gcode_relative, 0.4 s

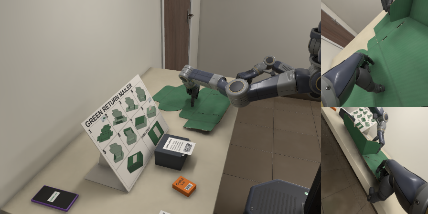R 433 -209 12, 28 26 -93, 67 63 38, 33, tips 15 13 110, 15 80 110, 6 44 74, -10 40 66, -21 39 60. L 629 23 16, 0 -1 -100, -10 100 -1, 53, tips 17 1 125, 15 -91 125, 6 -44 73, -10 -41 65, -22 -40 59. Base. Camera 202 1236 742, 40 -76 -51, -89 -46 -2

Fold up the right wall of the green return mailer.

T1 G91 G1 X24.8 Y-1.1 Z-0.2 A0.0 B0.0 C0.0 S33.5
T2 G91 G1 X0.0 Y0.0 Z0.0 A0.0 B0.0 C0.0 S52.7
